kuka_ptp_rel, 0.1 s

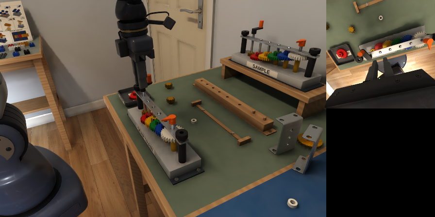R joints 18 7 98 0 74 6, 378 -105 971, 1 -1 -100, -40 -92 0, 18. Torso joints 395. Base. Camera 17 -516 1215, 62 59 -52, 66 -75 -6

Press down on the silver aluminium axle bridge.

PTP_REL {A1 -0.45, A2 -1.84, A3 -0.41, A4 0.00, A5 2.25, A6 0.44}
